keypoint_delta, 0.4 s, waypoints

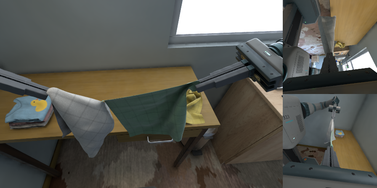R 156 263 258, -88 47 -7, -8 0 100, 2. L -244 256 228, 79 62 6, -8 1 100, 2. Base. Head -5 49. Camera 1419, 0 75 66, 100 0 0

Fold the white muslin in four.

R500500500500500504500500495 L500500500500500495500500504 B500500500 E500500
